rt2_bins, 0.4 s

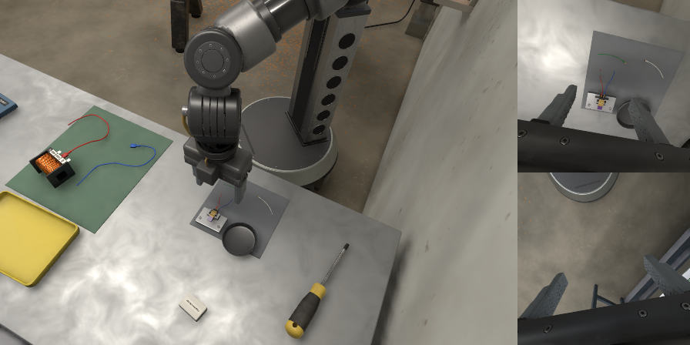R 455 54 194, 0 0 -100, 0 100 0, 110. L 468 630 73, -1 0 -100, -70 72 0, 75. Camera 549 982 651, -23 -52 -82, -94 32 7

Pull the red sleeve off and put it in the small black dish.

0 128 128 128 128 128 128 0 128 129 126 128 128 130 81
